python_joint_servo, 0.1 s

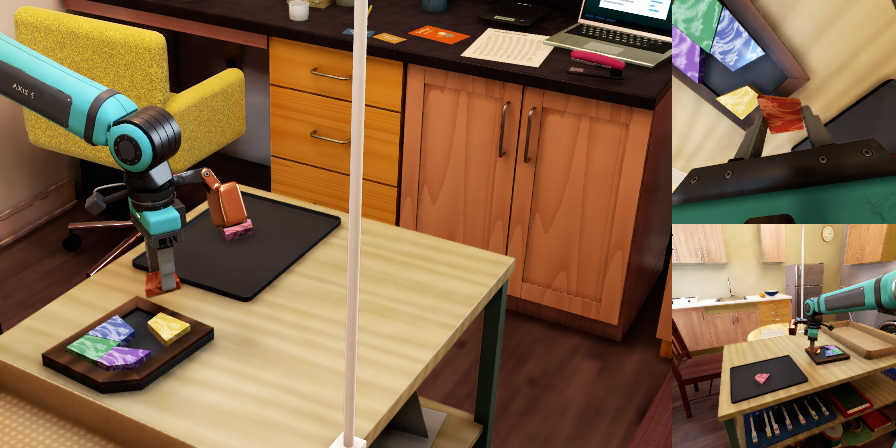R joints -22 -12 118 -1 70 -52, 505 172 899, 7 1 -100, -96 27 -6, 49. Camera 1722 -615 1741, -64 61 -46, 68 73 2
arm.servo_j([-0.376, -0.211, 2.061, -0.013, 1.220, -0.913])
arm.gripper.move(0.049)

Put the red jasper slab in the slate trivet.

arm.servo_j([-0.301, -0.231, 2.095, -0.010, 1.187, -1.375])
arm.gripper.move(0.046)
